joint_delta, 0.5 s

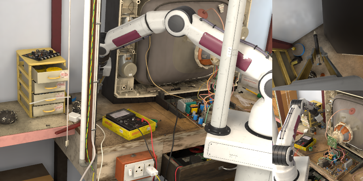R joints -81 62 59 -32 44 78, 245 733 824, 42 25 -87, 42 -91 -6, 14. Camera -1488 104 1556, 90 23 -37, 27 -96 7

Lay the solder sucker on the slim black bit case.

R499324781532379391486
